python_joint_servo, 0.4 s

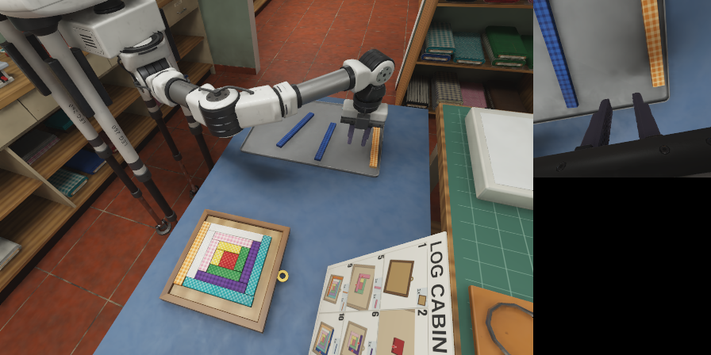R joints 19 95 -88 72 -85 94 -52, 832 179 92, -1 0 -100, 97 26 -1, 28. Torso joints 593. Base. Camera 958 -429 638, -40 50 -77, 84 54 -9
arm.servo_j([0.339, 1.667, -1.535, 1.261, -1.488, 1.642, -0.904])
arm.gripper.move(0.028)
torso.move(0.593)
base.move(0.000, 0.000, 0.000)

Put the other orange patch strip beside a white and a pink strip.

arm.servo_j([0.048, 1.656, -1.563, 0.872, -1.508, 1.631, -0.997])
